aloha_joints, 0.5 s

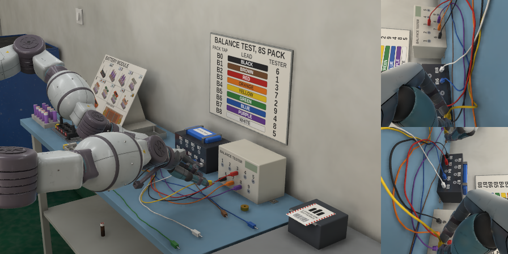R joints -26 101 52 105 63 -17 -29, 829 -507 86, 70 -37 -61, 51 86 7, 0, tips 20 46 153, 25 72 155, 8 55 79. L joints 141 7 -116 100 31 -69 48, 830 -166 61, 66 43 -62, -60 79 -8, 0, tips 20 -46 152, 25 -72 154, 9 -56 78. Torso joints 276. Base. Camera -26 -1702 763, 53 78 -32, 83 -56 0
[2.459, 0.123, -2.020, 1.741, 0.550, -1.210, 0.842, 0.00, 0.020, -0.046, 0.152, 0.025, -0.072, 0.154, 0.009, -0.056, 0.078, -0.454, 1.763, 0.910, 1.829, 1.102, -0.304, -0.512, 0.00, 0.020, 0.046, 0.153, 0.025, 0.072, 0.155, 0.008, 0.055, 0.079, 0.276, 0.000, 0.000, 0.000]

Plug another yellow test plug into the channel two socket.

[2.457, 0.177, -2.044, 1.710, 0.460, -0.905, 0.750, 0.00, 0.023, -0.062, 0.146, 0.027, -0.056, 0.148, 0.009, -0.056, 0.078, -0.518, 1.818, 0.964, 1.699, 2.057, -0.279, -1.524, 0.00, 0.024, 0.056, 0.150, 0.026, 0.061, 0.151, 0.008, 0.056, 0.079, 0.275, 0.000, 0.000, 0.000]
